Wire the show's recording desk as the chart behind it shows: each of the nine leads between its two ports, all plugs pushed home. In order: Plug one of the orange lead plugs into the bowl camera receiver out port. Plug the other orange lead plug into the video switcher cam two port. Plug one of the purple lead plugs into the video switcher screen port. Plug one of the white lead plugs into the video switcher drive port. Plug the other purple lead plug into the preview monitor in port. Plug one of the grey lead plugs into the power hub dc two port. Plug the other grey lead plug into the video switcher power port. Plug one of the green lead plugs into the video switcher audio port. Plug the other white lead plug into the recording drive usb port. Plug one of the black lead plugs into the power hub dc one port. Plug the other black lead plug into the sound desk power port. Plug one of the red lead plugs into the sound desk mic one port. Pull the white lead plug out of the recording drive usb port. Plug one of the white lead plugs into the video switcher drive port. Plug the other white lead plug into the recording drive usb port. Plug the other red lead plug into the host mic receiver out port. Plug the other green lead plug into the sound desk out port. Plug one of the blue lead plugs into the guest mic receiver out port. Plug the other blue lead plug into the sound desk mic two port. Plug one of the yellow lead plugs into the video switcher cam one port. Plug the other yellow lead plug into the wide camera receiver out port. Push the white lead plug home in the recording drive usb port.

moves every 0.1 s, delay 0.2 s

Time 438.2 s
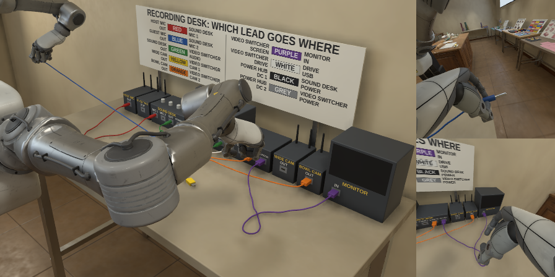C527 R521629482495591542599500512010t517532622i518569624m507547580r489543571e475579374 L333622660465591523555500583001t518461622i520437623m507451568r489453560e314557608

Lt500491497
Lt500491497
Lt500491497
Lt500491497
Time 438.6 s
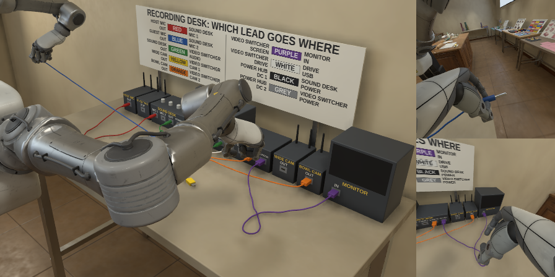C527 R521629482495591542599500512010t517532622i518569624m507547580r489543571e475579374 L333622660465591523555500583001t518461622i520437623m507451568r489453560e314557608

Lt500491497
L499498499500501500500t500491497
L503494497501504501500t500490497
L508489495502507502500t500490497
L514483493503511502500t500490497
L518478491503514502500t500491496
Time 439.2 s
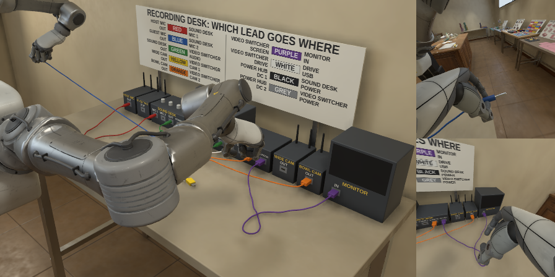C527 R521629482495591542599500512010t517532622i518569624m507547580r489543571e475579374 L334621659465590526558500581001t518461622i520437623m507451568r489453560e314555607

R499499499 L519476490504515503500t500491496
L519477490504515503500t500490496i501510495
L519478491504515503500t500490496
L519478492503515503500t500487495i501512494
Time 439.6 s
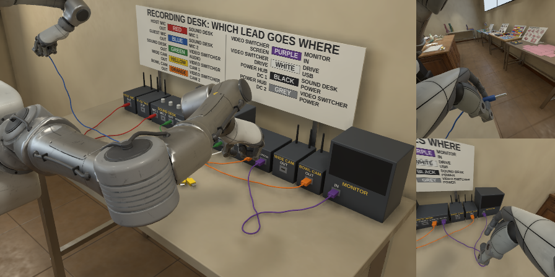C527 R521629482495591542599500512010t517532622i518569624m507547580r489543571e475579374 L342612656468587537573498568001t518461622i520437624m507451568r489453560e315549604

L518477491503515503500t500489496i502510495
L519476490504515503500t500491497i502509496
L519474489505515503500t500491497
L519472487506514503500t499491497
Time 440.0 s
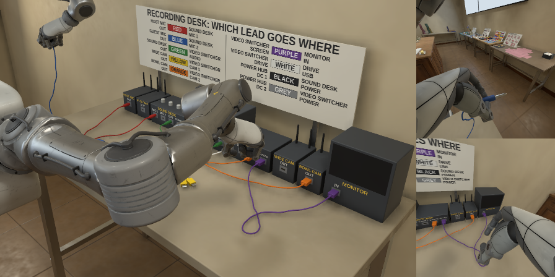C527 R521629482495591542599500512010t517532622i518569624m507547580r489543571e475579374 L350603654474584548587499550001t518461622i519437623m507451568r489453560e317542600

L520470484506514503500t500489496i502511495e507480486
L521468482507514503500t500491497i501509496e508478484
L521466481507513502500t500490496i501510495e507478483
L520465479508512502500t500491497i501509496e506479482
